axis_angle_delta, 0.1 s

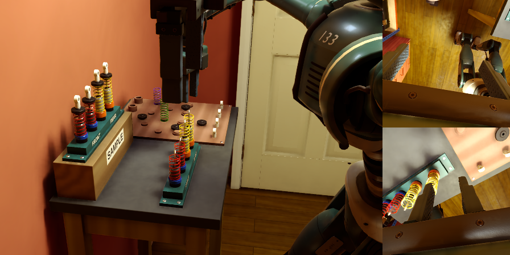R 416 -177 150, 0 -1 -100, -31 -95 0, 39. L 316 366 388, 0 0 -100, 0 -100 0, 110. Base. Camera 218 835 547, 17 -89 -43, -98 -19 1

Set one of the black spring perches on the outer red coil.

right position: -0.2 -4.9 -1.4; rotation: -0.62 0.78 0.00 0.5; gripper: 4.2
left position: 0.0 0.0 0.0
base: 0.0 0.0 0.0
